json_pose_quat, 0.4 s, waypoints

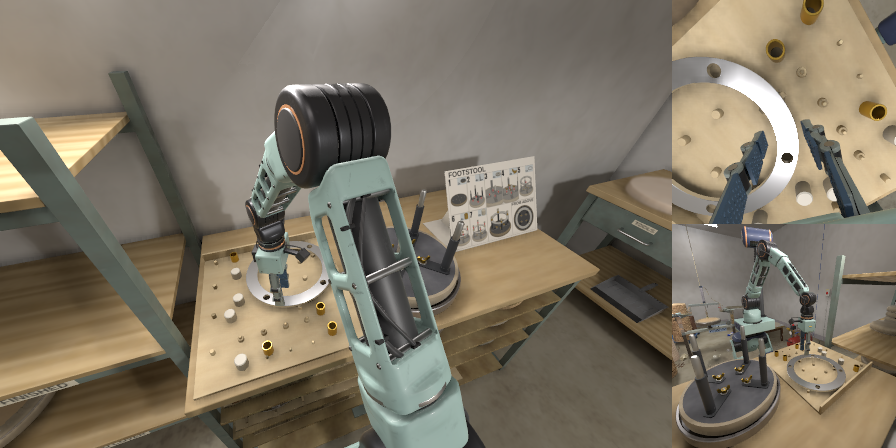R 497 107 75, 0 0 -100, -93 37 0, 52. Base. Camera 2 108 680, 75 -25 -61, -31 -95 0
{"arm": {"position": [0.497, 0.107, 0.075], "rotation": [0.001, 0.563, -0.826, 0.001], "gripper": 0.052}, "base": [0.000, 0.000, 0.000]}

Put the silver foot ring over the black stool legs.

{"arm": {"position": [0.497, 0.114, 0.073], "rotation": [-0.004, 0.558, -0.830, -0.002]}}
